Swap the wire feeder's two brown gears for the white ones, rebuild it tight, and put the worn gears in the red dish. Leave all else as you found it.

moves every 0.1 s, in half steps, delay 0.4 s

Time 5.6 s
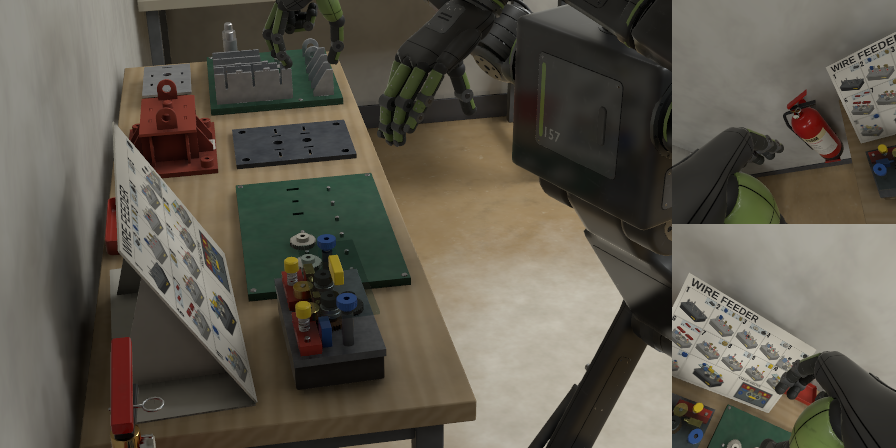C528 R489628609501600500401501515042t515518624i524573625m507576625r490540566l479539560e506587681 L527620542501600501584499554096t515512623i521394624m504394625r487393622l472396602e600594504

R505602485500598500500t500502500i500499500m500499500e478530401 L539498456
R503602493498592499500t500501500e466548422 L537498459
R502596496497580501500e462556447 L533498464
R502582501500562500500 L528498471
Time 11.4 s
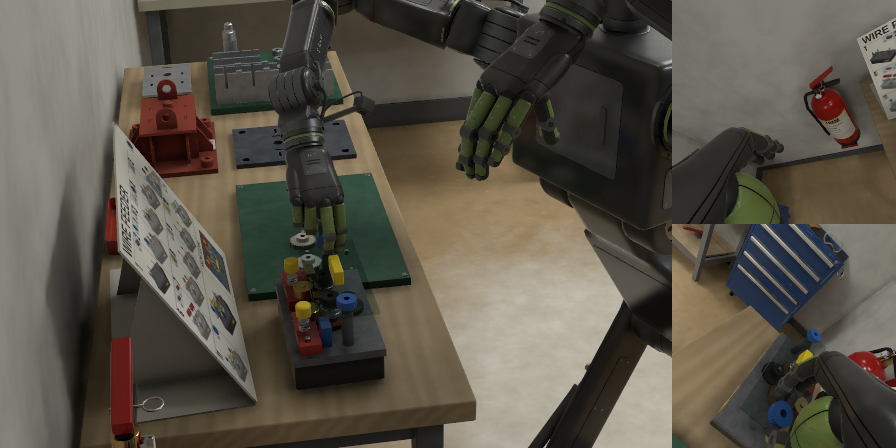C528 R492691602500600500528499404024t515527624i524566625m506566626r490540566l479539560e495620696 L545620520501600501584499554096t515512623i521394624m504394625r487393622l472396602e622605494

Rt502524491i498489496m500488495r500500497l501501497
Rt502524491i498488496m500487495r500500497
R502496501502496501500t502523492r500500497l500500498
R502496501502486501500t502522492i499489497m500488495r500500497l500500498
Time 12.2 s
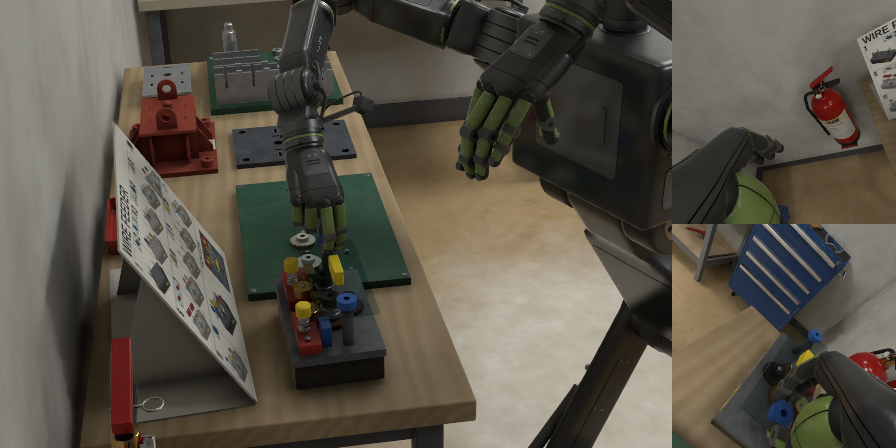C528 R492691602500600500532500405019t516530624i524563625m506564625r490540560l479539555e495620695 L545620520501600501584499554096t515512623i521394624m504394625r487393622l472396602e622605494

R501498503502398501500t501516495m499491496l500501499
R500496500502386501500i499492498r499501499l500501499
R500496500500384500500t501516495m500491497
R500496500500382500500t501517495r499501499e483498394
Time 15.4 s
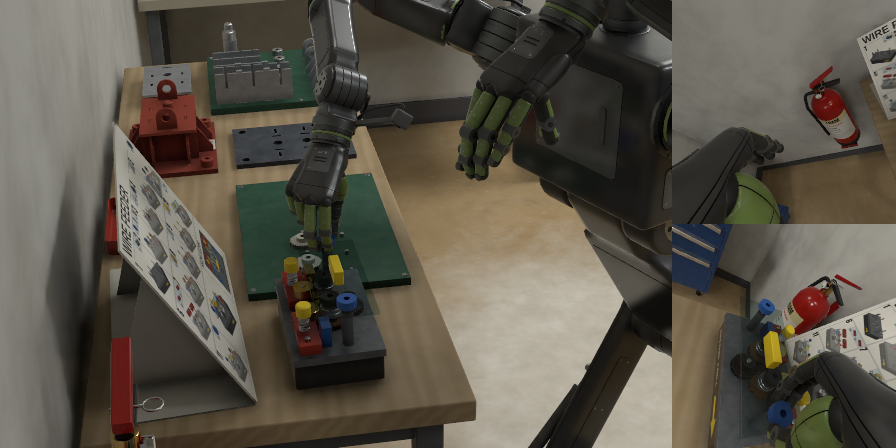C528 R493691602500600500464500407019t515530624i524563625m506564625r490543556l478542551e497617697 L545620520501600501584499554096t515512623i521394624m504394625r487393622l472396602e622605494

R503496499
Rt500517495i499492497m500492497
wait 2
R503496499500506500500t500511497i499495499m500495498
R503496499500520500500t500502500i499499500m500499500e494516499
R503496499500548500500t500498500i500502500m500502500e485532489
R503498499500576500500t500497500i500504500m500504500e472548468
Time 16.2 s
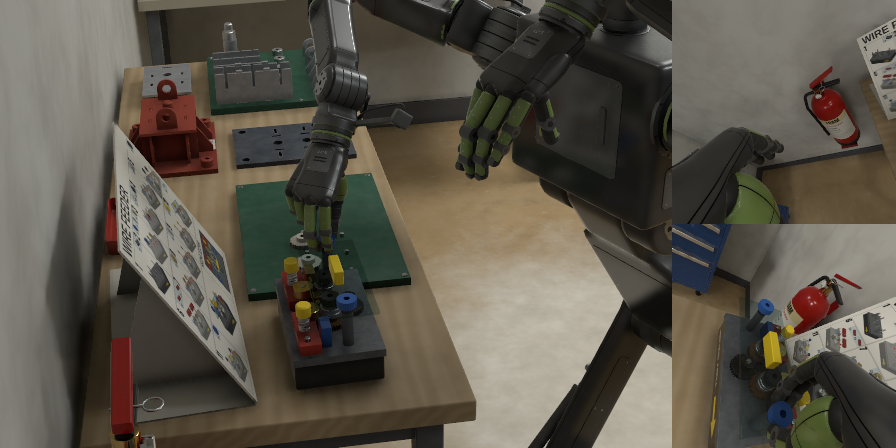C528 R493691602500600500463500407019t514529624i524563625m507564625r490543556l478542551e497617697 L545620520501600501584499554096t515512623i521394624m504394625r487393622l472396602e622605494

R503498499500596500500t501496499i500506500m500505499r500499501l500499501e462540431
R501498498499608502500r500500503l500499504
R501498498499614502500t501498500r500499504l500499503e465488369
R501498498502616501500r500498507l501499506e475476367
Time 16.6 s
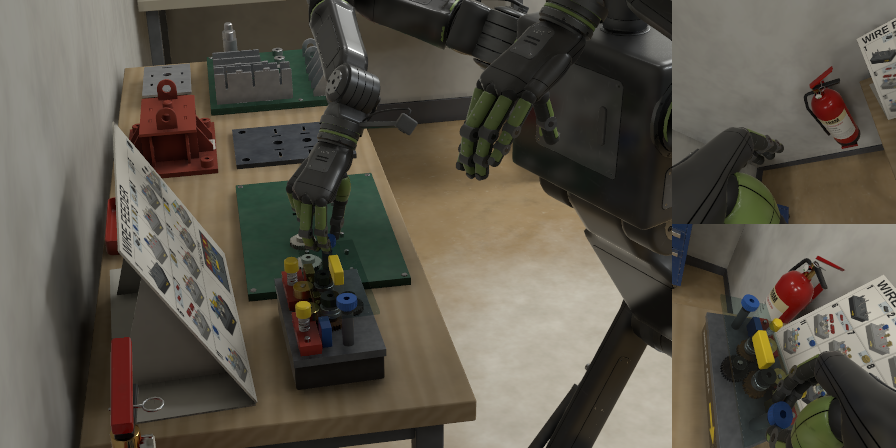C528 R493690602501600500435501424024t514527624i524565625m507566626r490543556l478542551e493623694 L545620520501600501584499554096t515512623i521394624m504394625r487393622l472396602e622605494

R500496500502616501500l501499504e488474371
R502496501502616501500r500499505l501499504e506448381
R501496503502616501500r500500502e515448395
R498496506502616501500r500500502
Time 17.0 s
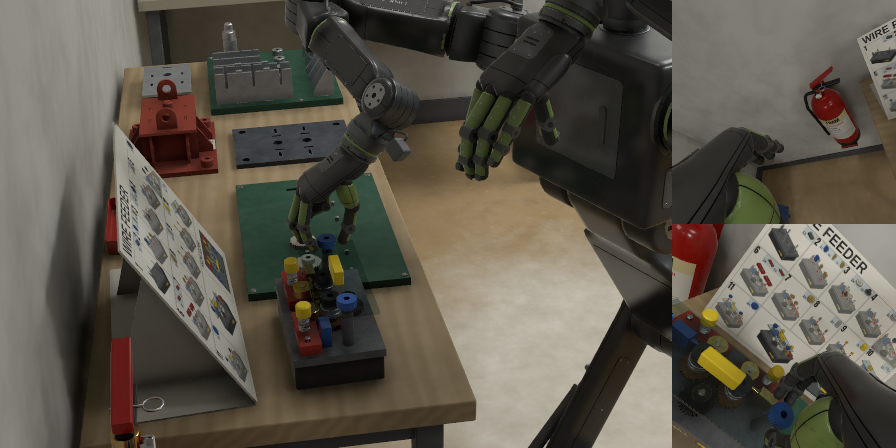C528 R492691601501600499400501495031t515524624i524569625m507570625r490541561l478540555e486623670 L545620520501600501584499554096t515512623i521394624m504394625r487393622l472396602e622605494

R498498506500616500500r500500501
R499500506500618500500
R499500506500616500500
R500498504500614500500
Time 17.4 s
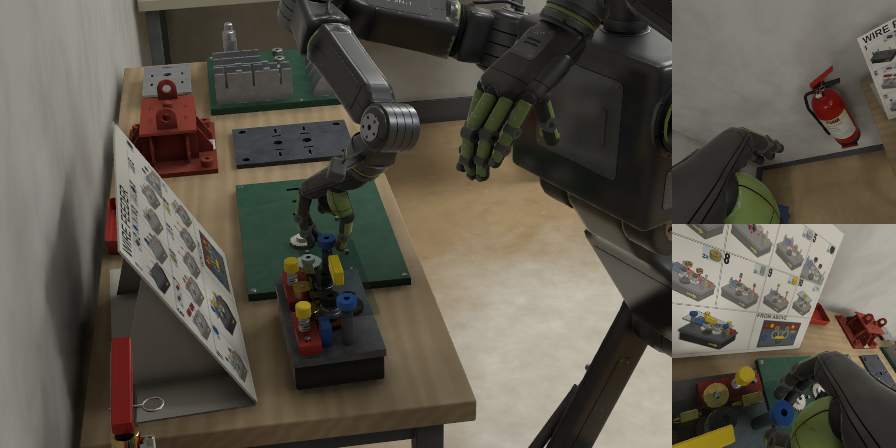C528 R492690601500600500431500572031t515524624i524570625m507570625r490540565l479539559e488616650 L545620520501600501584499554096t515512623i521394624m504394625r487393622l472396602e622605494

R500498504498614499500e495514511
R499498506498614499500
R499498506498616499500
R502500505498614499500
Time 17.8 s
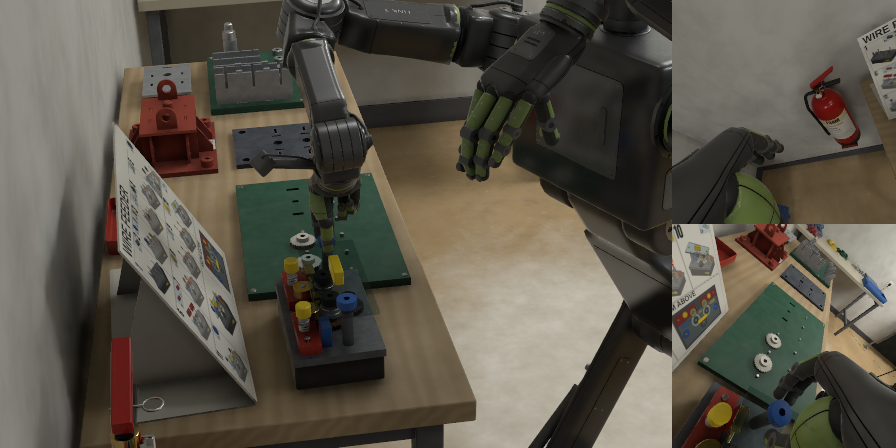C528 R491690601500600500511500599031t515524624i524570625m507570625r490540566l479539559e487621646 L545620520501600501584499554096t515512623i521394624m504394625r487393622l472396602e622605494

R502500505499616502500
R502498505499616502500e501500583
R502498505497614501500
R503498503497614501500
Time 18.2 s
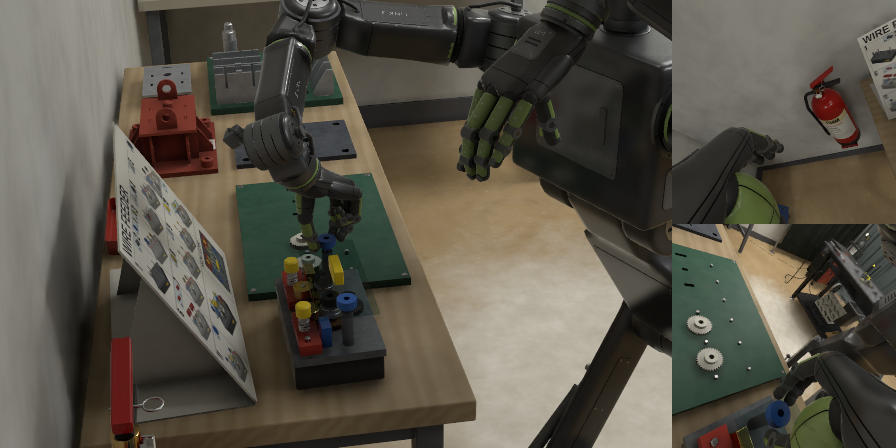C528 R491690602500600500582500558031t515524624i524570625m507570625r490540566l479539559e485624655 L545620520501600501584499554096t515512623i521394624m504394625r487393622l472396602e622605494

R503498503497616501500
R504498502497616501500e529492600
R506500502497610501500
R506498501497598501500
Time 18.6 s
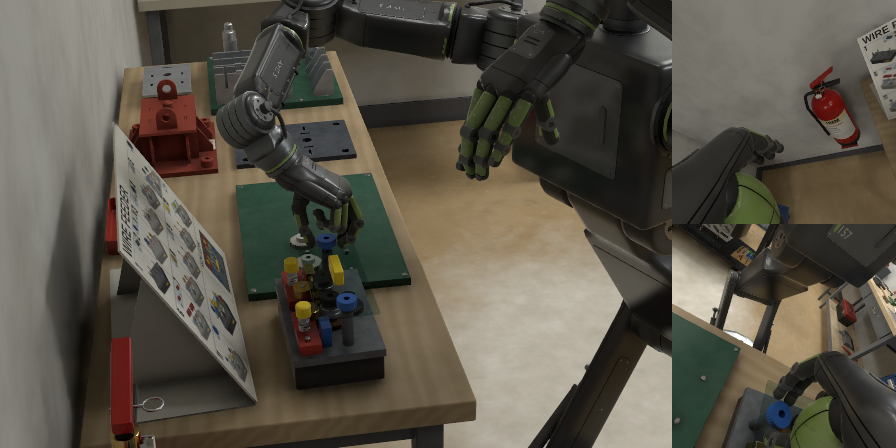C528 R492690602500600501597500476031t515524624i524570625m507570625r490540566l479539559e486624674 L545620520501600501584499554096t515512623i521394624m504394625r487393622l472396602e622605494

R505496498497588503500
R505496498497556501500e519478528
hold
hold
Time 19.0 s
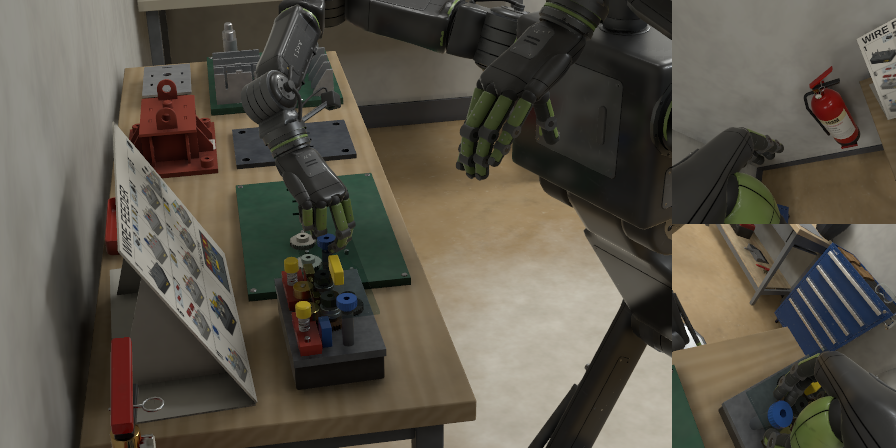C528 R492690602500600501550501413031t515524624i524570625m507570625r490540566l479539559e493622692 L545620520501600501584499554096t515512623i521394624m504394625r487393622l472396602e622605494

hold
hold
hold
hold
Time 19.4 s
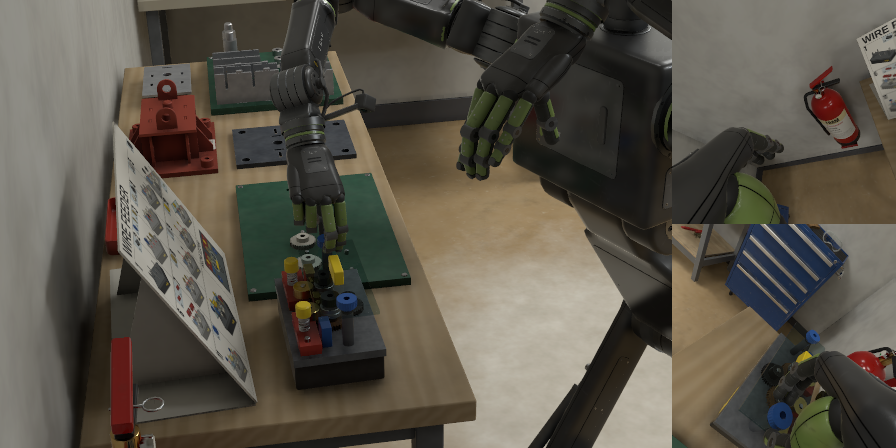C528 R493690602500600500527500404031t515524624i524570625m507570625r490540566l479539559e495619695 L545620520501600501584499554096t515512623i521394624m504394625r487393622l472396602e622605494

R501500503
R501500503
hold
hold
R502498501500498500500t500505500i500495500m500496500
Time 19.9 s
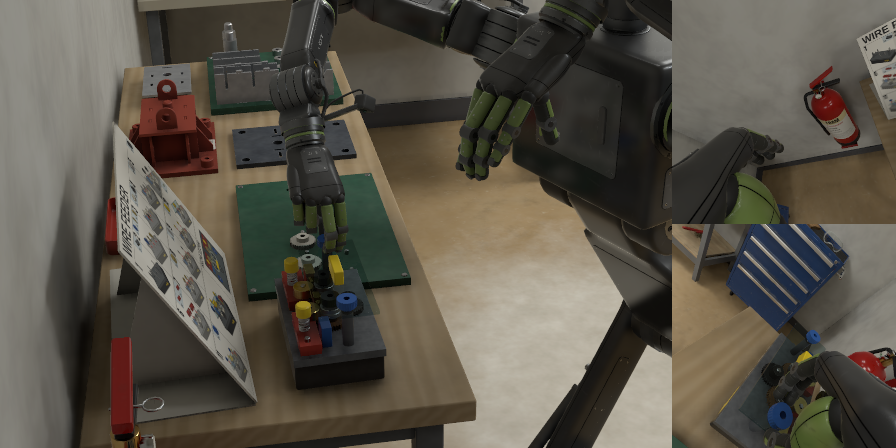C528 R493690602500600500528500404031t515524624i524570625m507570625r490540566l479539559e495620696 L545620520501600501584499554096t515512623i521394624m504394625r487393622l472396602e622605494

R502496501500492500500
R500496500500482500500t500505500i500495500m500496500
R500498500500470500500t500501500i500499500m499500500
R502500501500450500500t501516495i499492497m499492497r500500499l500500499
R501498503500430500500t503531488i498485495m499486494r500500497l500500497
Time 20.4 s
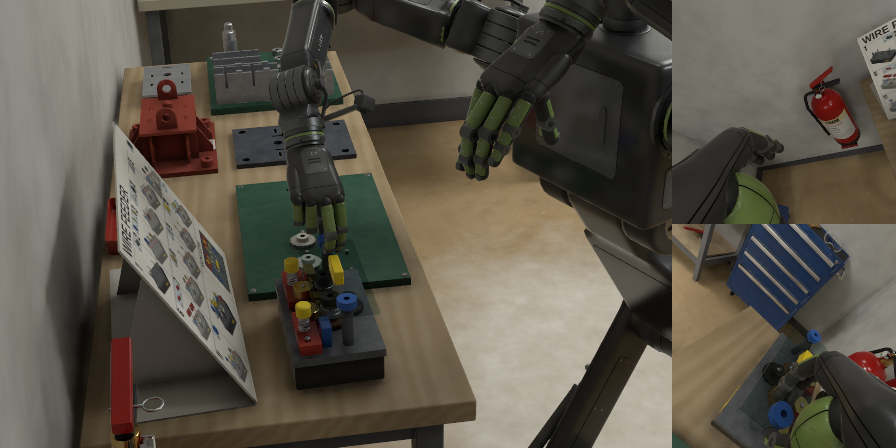C528 R493690602500600500529500404027t515526624i524567625m507568625r490540566l479539559e495620695 L545620520501600501584499554096t515512623i521394624m504394625r487393622l472396602e622605494

R499498502500410500500t504536483i497482493m499483492
R500498500500392500500t503532485i497484494r500500497
R502496501502384501500t502530487m500483493r500500497l501501498
R503496499502382501500t501527489i498485495m501485495l501501498e479498393
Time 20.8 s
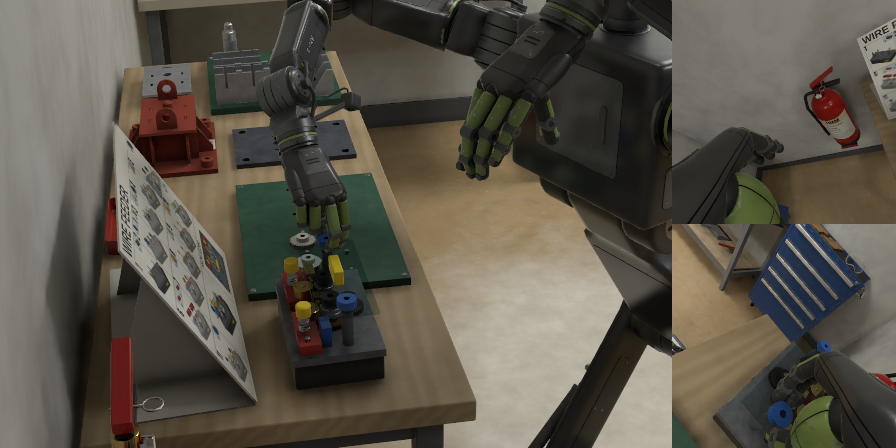C528 R492690602500600500555500416019t516530624i524563625m506566625r490540565l479539559e492623690 L545620520501600501584499554096t515512623i521394624m504394625r487393622l472396602e622605494

R503496499502382501500t500525490i498486495m501487495r500500497l501501498
R502496501502382501500t499521492i499489497m501490496r500500497l500500498
R502496501502382501500t498516495i499492498m501492497l500500498
R502496501502384501500t497512496i499494499m501494498r500501497l500500498e506486426
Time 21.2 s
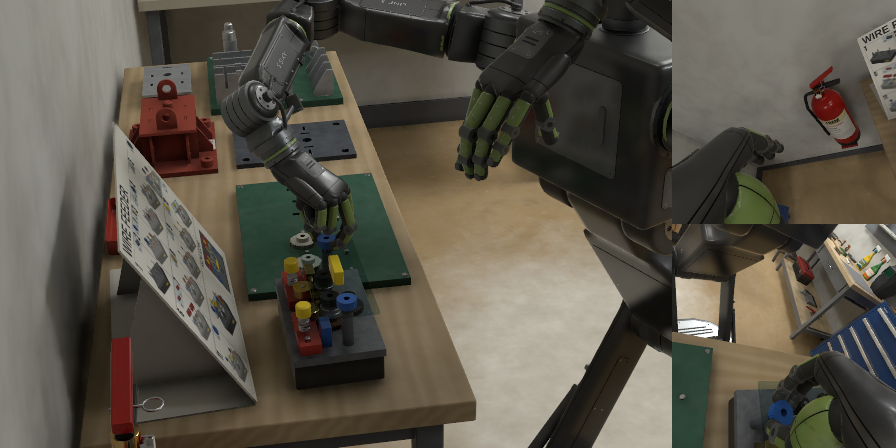C528 R491690603500600500598500480017t517532624i523563625m505565624r490540561l479540555e486625670 L545620520501600501584499554096t515512623i521394624m504394625r487393622l472396602e622605494

R503496499501382503500t497510497i499496499m501496499l500501498e512466431
R503496499501382503500t496507498i499497499m500497499
R503496499501382503500i499497499r499501499l500501499
R503498499502382501500
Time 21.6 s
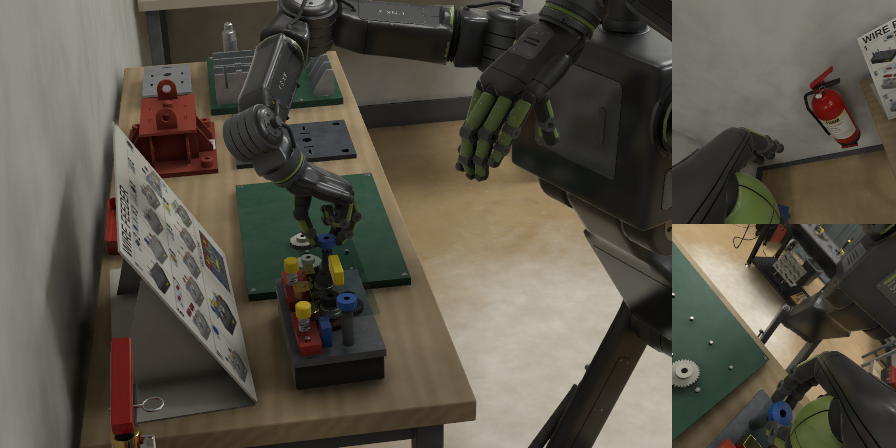C528 R491690602501600500578500562018t517530624i524562625m506564625r490540558l479540553e485624653 L545620520501600501584499554096t515512623i521394624m504394625r487393622l472396602e622605494

R502496501501382503500t498510497i499495498m500495498r499502499
R503496499499382502500t498511497m500494498
R502498501499382502500t499512496i499494498e502476531
R502496501499382502500t499514496i499492498m500492497
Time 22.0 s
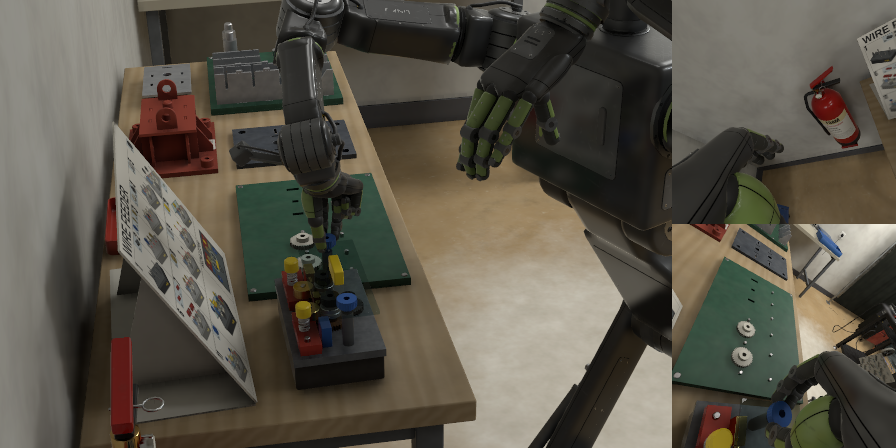C528 R491690602501600500504500600020t515530624i524564625m506565625r490541556l478541551e487619646 L545620520501600501584499554096t515512623i521394624m504394625r487393622l472396602e622605494

R502496501500382500500t500515495m500491496
R502496501500382500500t500516495
R502496501500382500500e507494605
R503496503500382500500t501515496m501492497
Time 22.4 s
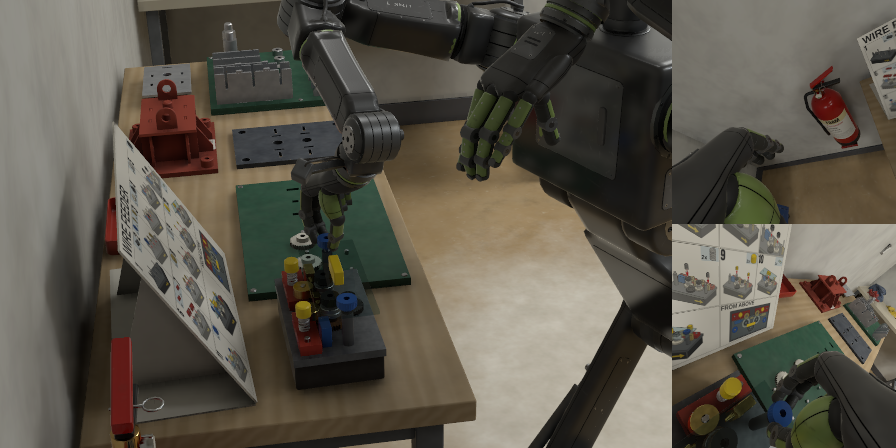C528 R491690602500600501426500567019t514531624i524563625m506565625r490543556l478541551e488614652 L545620520501600501584499554096t515512623i521394624m504394625r487393622l472396602e622605494

R503498503500388500500t501514496i498494498m501493497
R501498503500392500500i498495498e529522619
R501498503500402500500t501513496
R501498503500416500500
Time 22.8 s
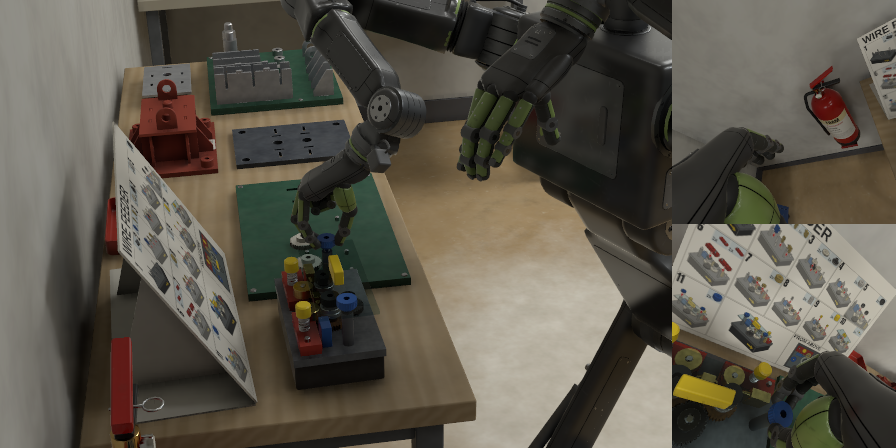C528 R492690602501600501401501487018t514530624i524562625m505565625r490543556l478541551e489614674 L545620520501600501584499554096t515512623i521394624m504394625r487393622l472396602e622605494

R503498503498424499500t501515495i499494498e523502547
R501498503498446499500t501517495i499492498m500491497
hold
R502498501500496500500t501518495
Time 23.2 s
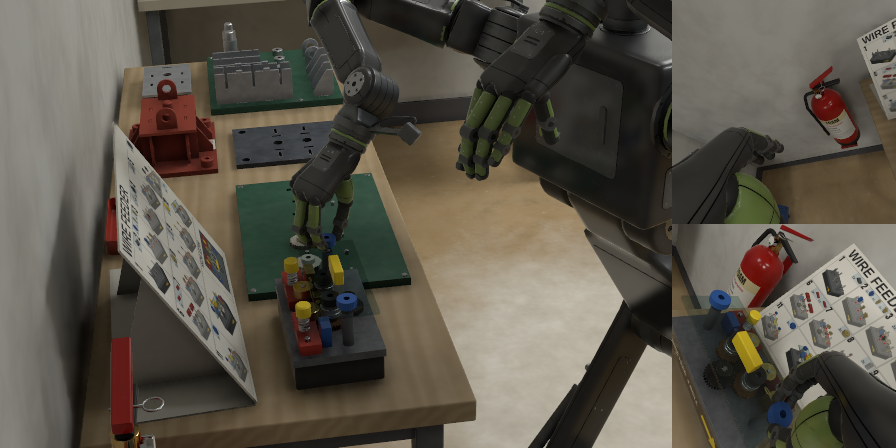C528 R493690602500600501437501422019t515530624i523563625m506565625r490543556l478541551e495618694 L545620520501600501584499554096t515512623i521394624m504394625r487393622l472396602e622605494

Rt500516495
Rt500514496i499493498m500492497
R502498501500506500500t500506498i499497499m500496499
R502498501500514500500t500499500i500501500m500501500e496510498
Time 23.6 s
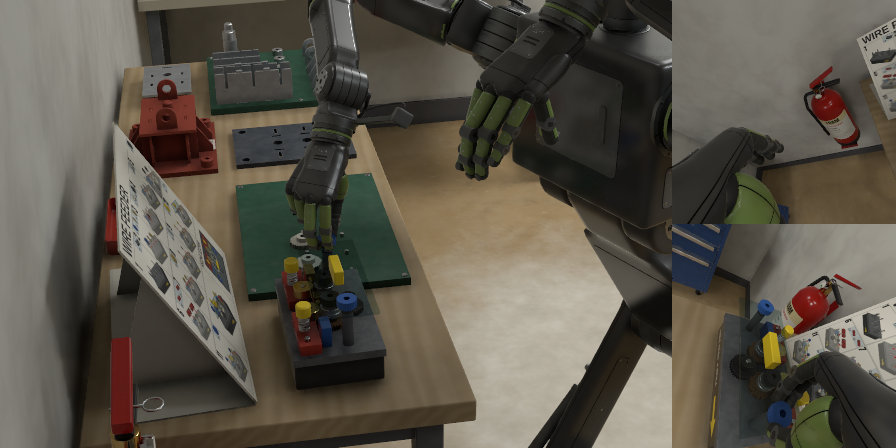C528 R493690602500600500464500407018t515531624i524563625m507565625r490543556l478541551e497617697 L545620520501600501584499554096t515512623i521394624m504394625r487393622l472396602e622605494

R502500501500538500500t500498500i500503500m500503500e489528491
R502500501500570500500t500496500i500505500m500505500e477536473
R500498500500590500500
R499496497499602502500m500501500
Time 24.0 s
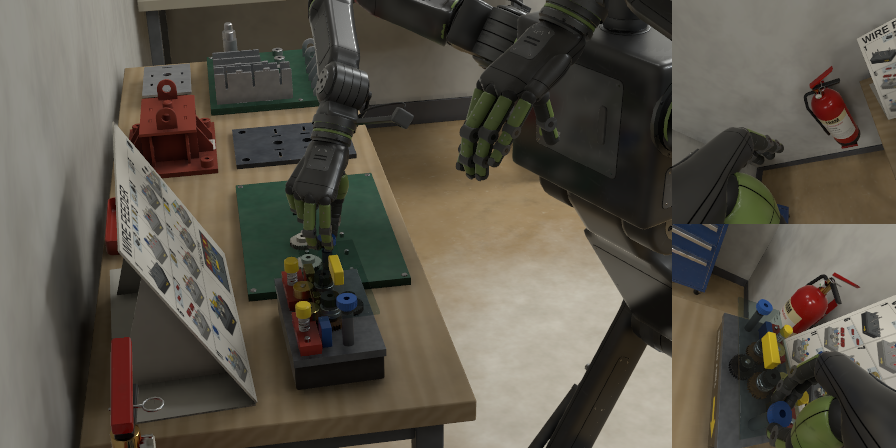C528 R493690602500600500459500409020t515529624i524563625m507566625r490543556l478541551e496618697 L545620520501600501584499554096t515512623i521394624m504394625r487393622l472396602e622605494

R502496496499608502500t500498500i500502500r500498504l500500503
R502498496499612502500r500499504l500499503e471484370
R501498498500616500500r500498507l501498506
R502498501502616501500l500499503e495478380
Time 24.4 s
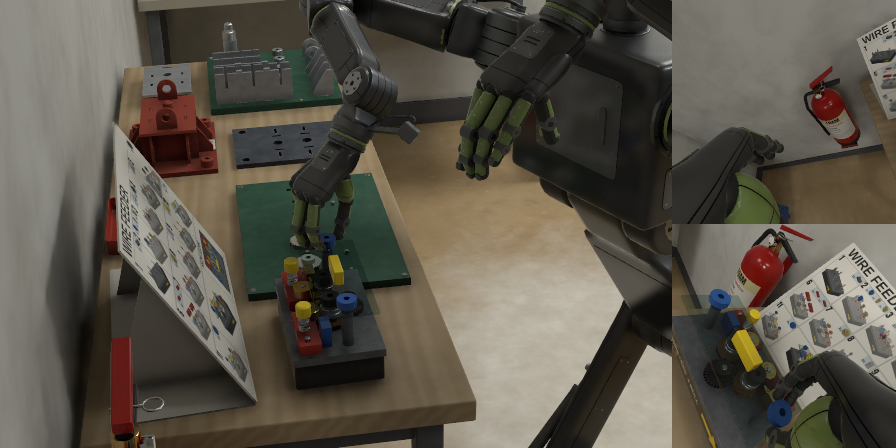C528 R492690602501600500414501448029t514526624i524568625m507570625r490543556l478541551e490621686 L545620520501600501584499554096t515512623i521394624m504394625r487393622l472396602e622605494

R502498501502616501500t501499500r500500504l500500503e508464390
R499496502502616501500r500500502l500500502
R500496504500618500500r500500502
R500498504501616498500
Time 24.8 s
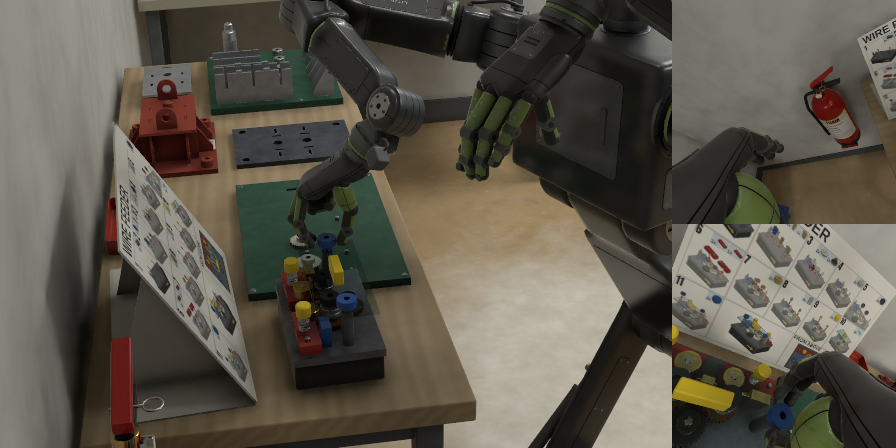C528 R492690601501600499404501529030t514524624i524569625m507569625r490540563l478540556e486619661 L545620520501600501584499554096t515512623i521394624m504394625r487393622l472396602e622605494

R498500504500614500500r500500501l501500501
R500500504500614500500e497518492
R499498506498616499500
R500498504497616501500
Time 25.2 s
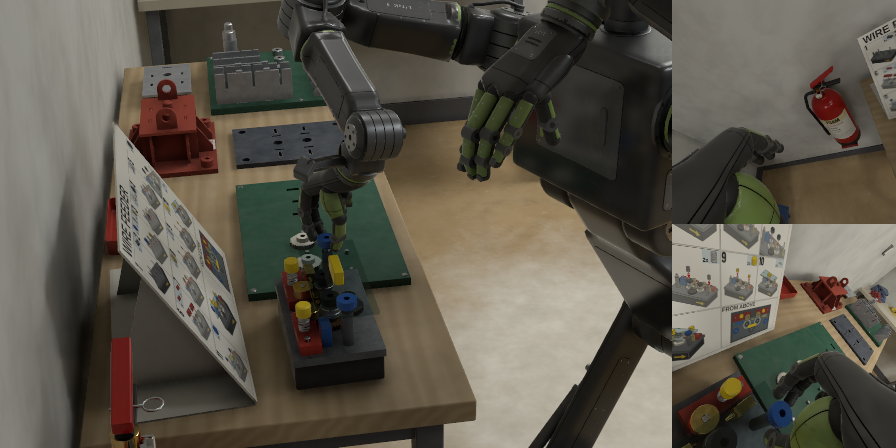C528 R491690602500600500460500592031t515524624i524569625m507569625r490540565l478540558e487619648 L545620520501600501584499554096t515512623i521394624m504394625r487393622l472396602e622605494

R501500507497614501500
R501500507498614499500e494510550
R502498505498616499500
R502498505499614502500
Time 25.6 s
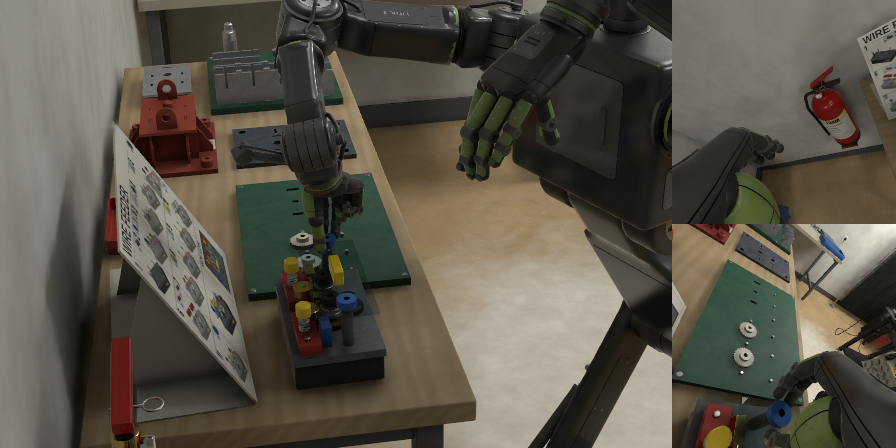C528 R491690602500600500543500590031t515524624i524569625m507569625r490541566l479540559e486623649 L545620520501600501584499554096t515512623i521394624m504394625r487393622l472396602e622605494

R502498505499614502500
R503498503497616501500e511498596
R503498503497616501500
R503498503497614501500
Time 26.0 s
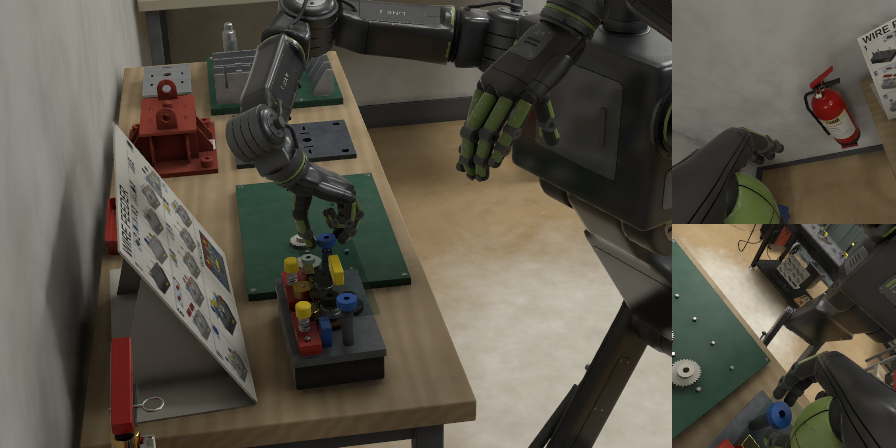C528 R491690602500600500596500527031t515524624i524569625m507569625r490541566l479540559e485625662 L545620520501600501584499554096t515512623i521394624m504394625r487393622l472396602e622605494

R504500502497614501500
R504498500497604501500
R504498500497594501500e531478559
R505496498497568501500
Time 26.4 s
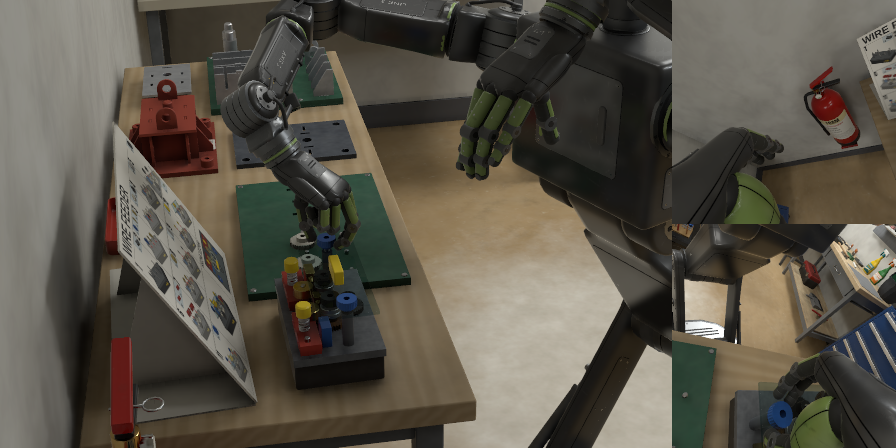C528 R492690603500600501583501445031t515524624i524569625m507569625r490541566l479540559e489624683 L545620520501600501584499554096t515512623i521394624m504394625r487393622l472396602e622605494

R505496498497532501500
hold
hold
hold
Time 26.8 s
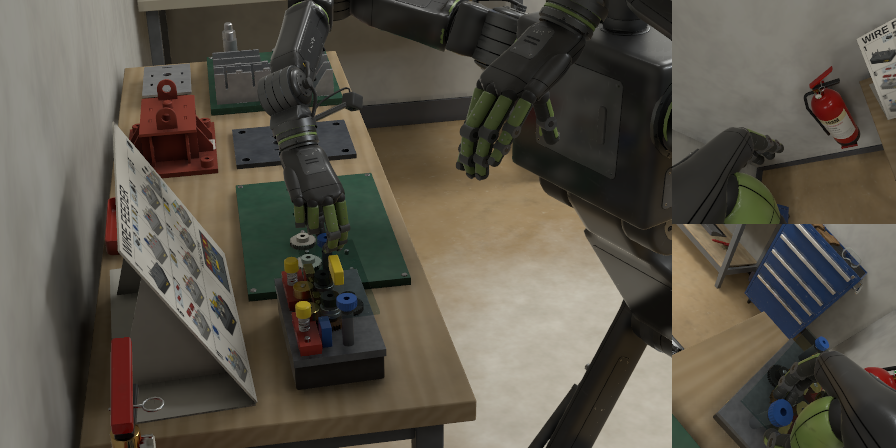C528 R492690602501600500531500405031t515524624i524569625m507569625r490541566l479540559e495621695 L545620520501600501584499554096t515512623i521394624m504394625r487393622l472396602e622605494

R503498503500496500500t500504500i500496500m500495500
R503498503500492500500
R501498503500482500500t500504500i500496500m500495500
R502498501500468500500t500504500i500497500m500500499
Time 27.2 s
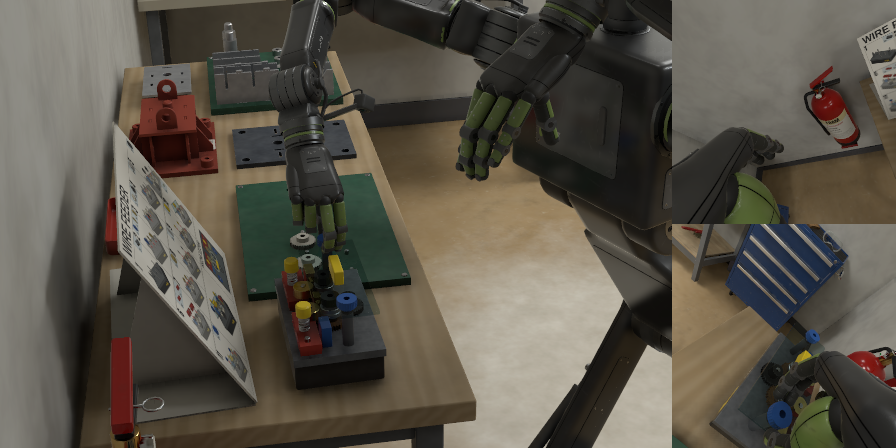C528 R492690602500600500527500404031t515524624i524569625m507569625r490541566l479540559e495621696 L545620520501600501584499554096t515512623i521394624m504394625r487393622l472396602e622605494

R502498501500450500500t500504499i499498499m500496498
R501498503502430501500t501516495i498493498m499491496r500500498l500500499
R499498502502410501500t502525491i498489496m499486495r500500497l500500497
R499498502500392500500t502526490i498487496m499485494
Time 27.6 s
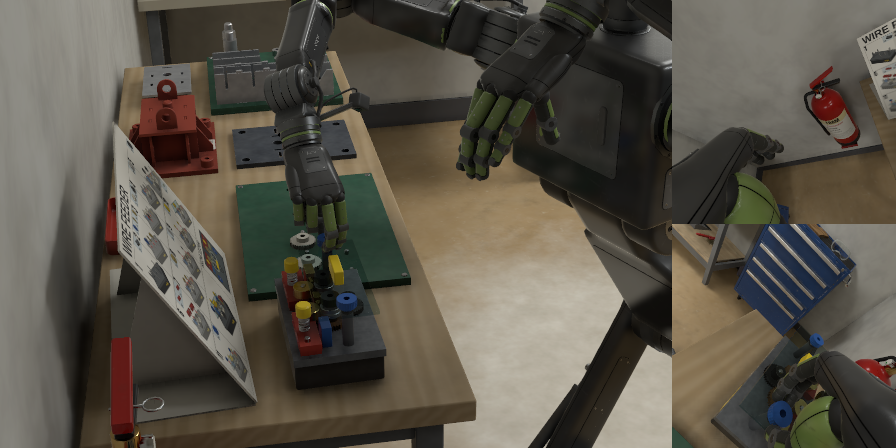C528 R492690602500600500540500408023t515528624i524565625m507566626r490541566l479540559e494622694 L545620520501600501584499554096t515512623i521394624m504394625r487393622l472396602e622605494

R500498500500384500500t502527489i498486496m500484494r500500497l501501498e471506400
R500498500500382500500t501528487i498486495m500484493r500500497l501501498
R500496500502382501500t500527488i499487495m500485494l501501498
R502498501502382501500t499522491i499489496m499488495r500500497l500500498e495492402
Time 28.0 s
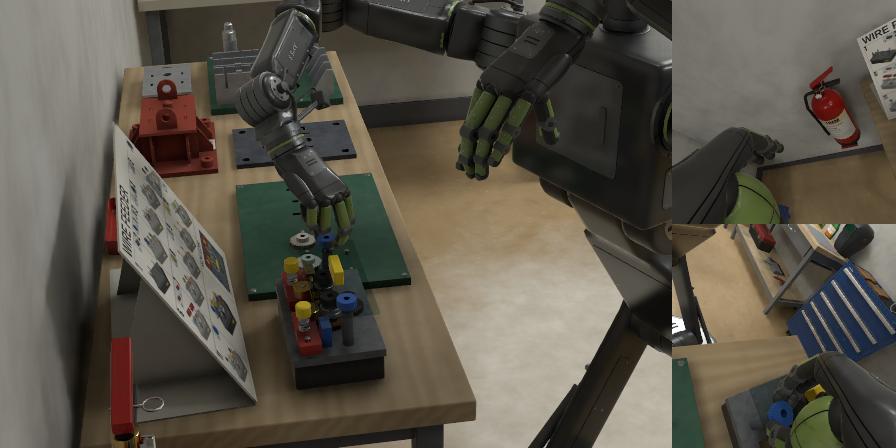C528 R492690603500600500587500450017t517532623i523563624m506565625r490540563l478540557e488625682 L545620520501600501584499554096t515512623i521394624m504394625r487393622l472396602e622605494

R502498501501384503500t499519493i499492497m499490496l500500498
R503496499501382503500t498516495i499494498m500492497r500501497l500500498e506484422
R503496499501382503500t497514495i499495498m500493497l500501498e511472430
R503496499502382501500t497512496i499496499r500501498
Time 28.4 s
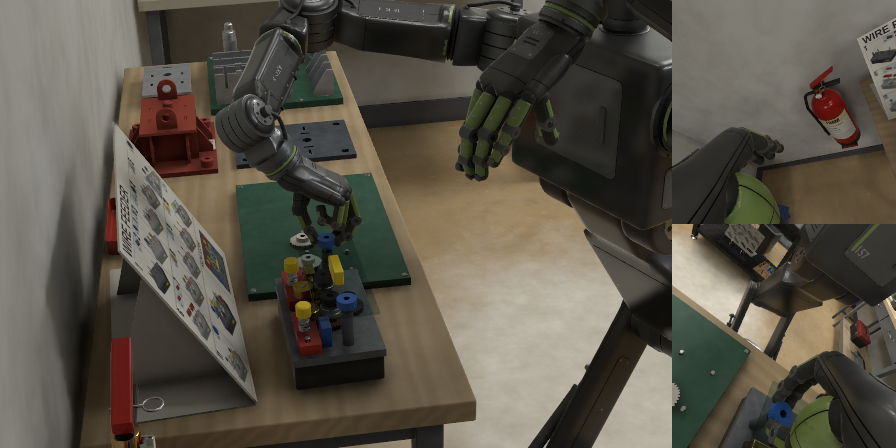C528 R491690602501600499594500534017t517531623i524562624m506564625r490541560l479541554e485625661 L545620520501600501584499554096t515512623i521394624m504394625r487393622l472396602e622605494

R503496499502382501500t497512496m500494498r500501498l500501499
R503496499501382503500t497514495i499495498m500493497
R504496500501384503500t497516495i499493498m500491497r500501499
R504496502499382502500t497517494i499492497m500490496r500501500
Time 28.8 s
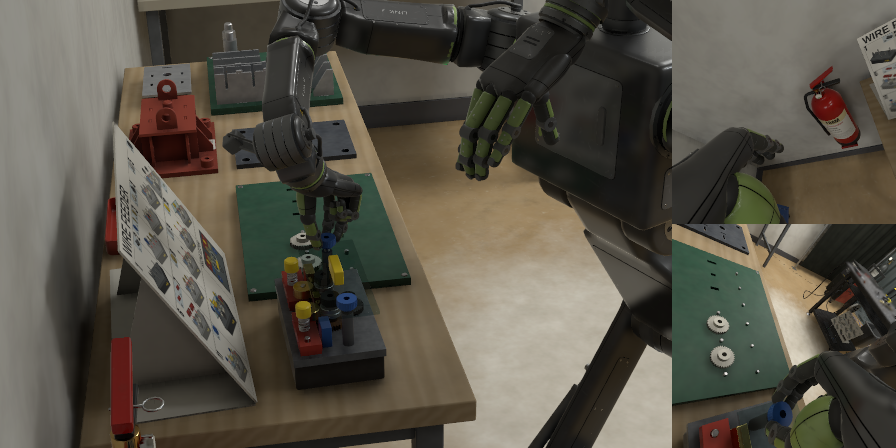C528 R491690602501600499535500594018t517531623i523563624m506564625r490541557l478541552e487620648 L545620520501600501584499554096t515512623i521394624m504394625r487393622l472396602e622605494

R504496502499380502500t498520493i499490497m500488495
R504496502499382502500e501476548
R504496502499382502500t498522492i498489497m499486495
R503496503500382500500t498521492i498490497m499487495
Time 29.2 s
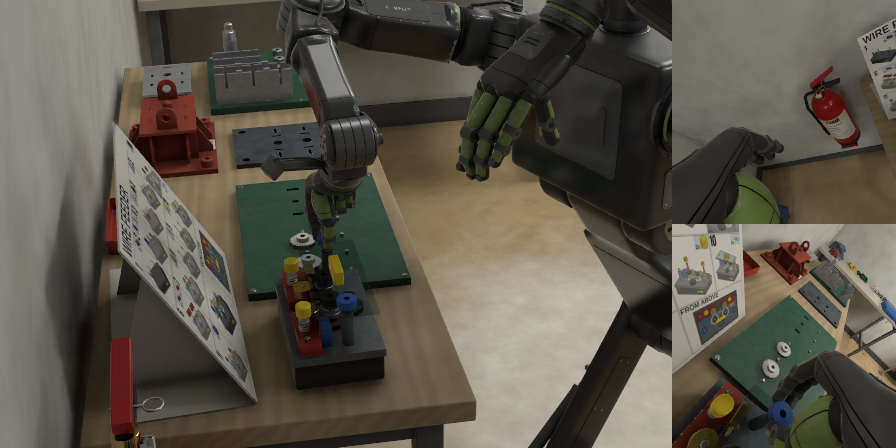C528 R491690602501600501451500587018t517531623i523563624m506565625r490542556l478542551e487617648 L545620520501600501584499554096t515512623i521394624m504394625r487393622l472396602e622605494

R503496503500382500500t499519493i499492497
R503498503498382499500t498517495i499493498m500490497e516504625
R502498505498384499500t498515496i499495499m500491497
R502496505497388501500t498513496i499496499m500492497
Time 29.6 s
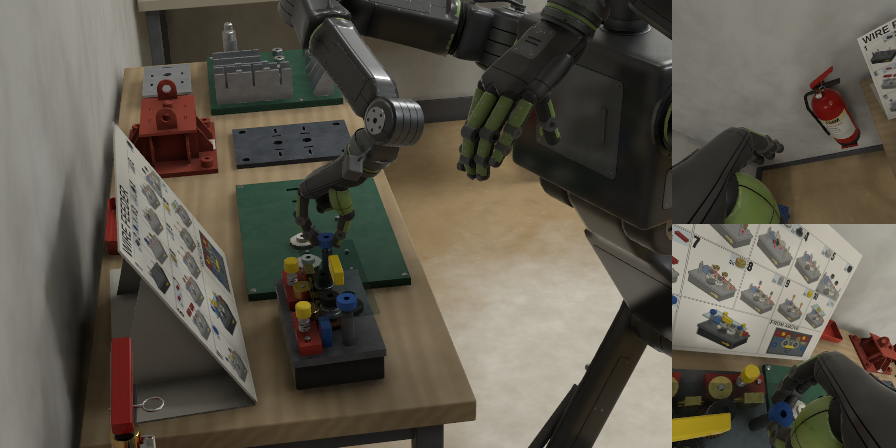C528 R492690601501600501402500520017t515531623i523561625m506564625r490543556l478542551e487614661 L545620520501600501584499554096t515512623i521394624m504394625r487393622l472396602e622605494

R502498505497402501500t498512497i500497499m500493498
R502498505498414499500t497509497i500498499m500494498e529512574
R502498505498422499500t497508498m500495498
R501498503498446499500t497507498
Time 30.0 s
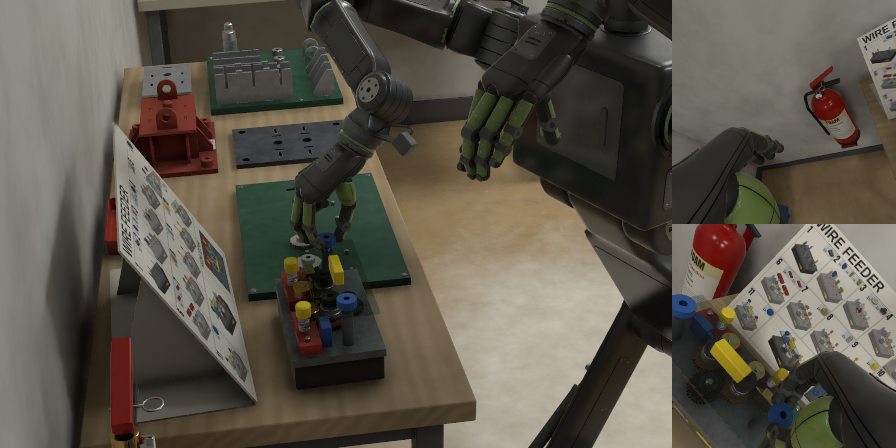C528 R493690601500600502420501441018t515530624i523562625m507564625r490543556l478542551e492617686 L545620520501600501584499554096t515512623i521394624m504394625r487393622l472396602e622605494

R499498502496476500500
Rt497510497i499497499m499493498
Rt498512497i499496499
Rt498511497
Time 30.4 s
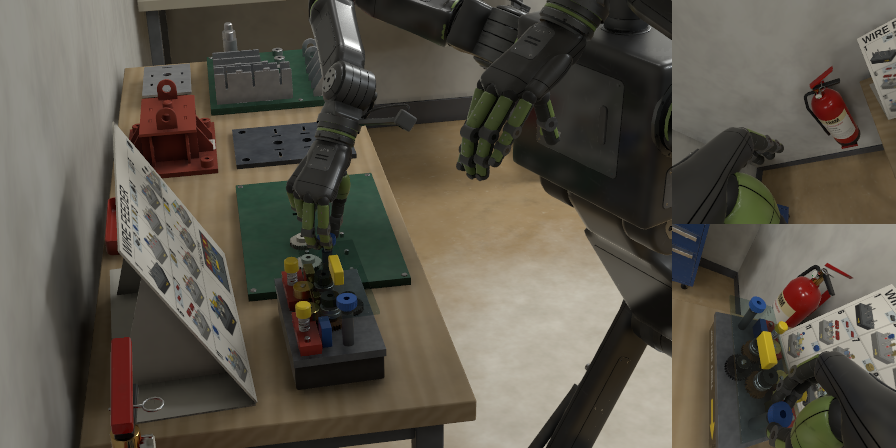C528 R493690602500600501462501408019t515530624i524562625m507565625r490543556l478542551e496618697 L545620520501600501584499554096t515512623i521394624m504394625r487393622l472396602e622605494

R499498502500506500500t499505499i500498500m500497499
R499498502500514500500t500499500i500501500m501501500
R501500503498540499500t500497500i500503500m501503500e492522494
R501500503498572499500t500496500i500505500m500505500e479536473
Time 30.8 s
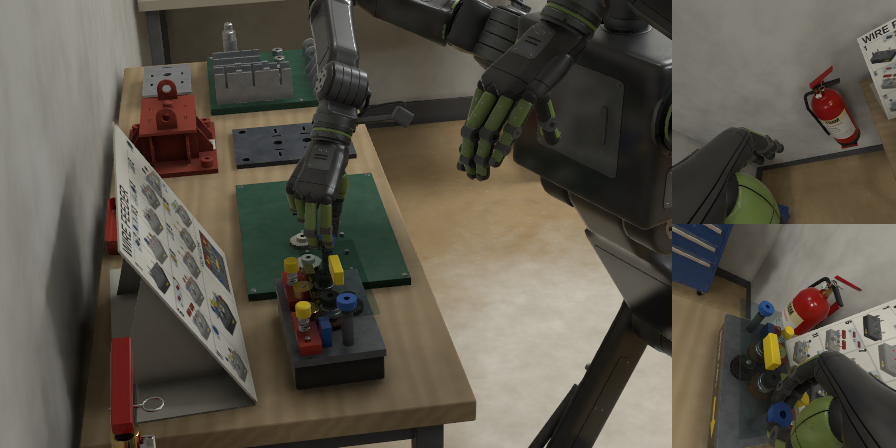C528 R493690602500600500464500407018t515530624i524562625m506565626r490543556l478542551e496618698 L545620520501600501584499554096t515512623i521394624m504394625r487393622l472396602e622605494

R502498501497592501500
R501496498499600502500
R502496496499608502500t500498500i500501500r500499502l500499501
R502496496499612502500i500502500r500499504l501498505
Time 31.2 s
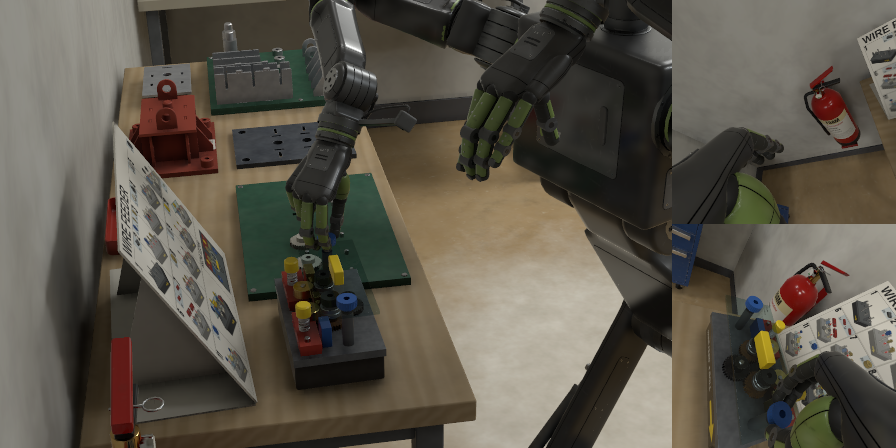C528 R492690602501600501439501421025t515527624i524566625m507568626r490543556l478542551e494622695 L545620520501600501584499554096t515512623i521394624m504394625r487393622l472396602e622605494

R503496499499614502500l500499503e482490377
R502498501500616500500r500499506l501498503e498470379
R501498503502616501500r500499505l501498503e507462394
R498496504502616501500r500499505
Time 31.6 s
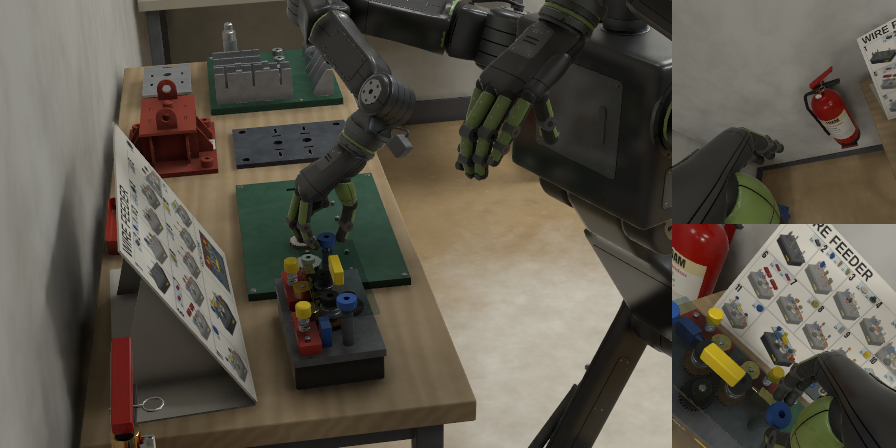C528 R492690602501600500401501487030t515525624i524568625m507570626r490542558l478541553e487621673 L545620520501600501584499554096t515512623i521394624m504394625r487393622l472396602e622605494

R498496504500618500500r500500502l500500502
R500500504498616499500r500500502l500500501
R499498506500616500500l500500501e500518476
R499498506500614500500l500500501
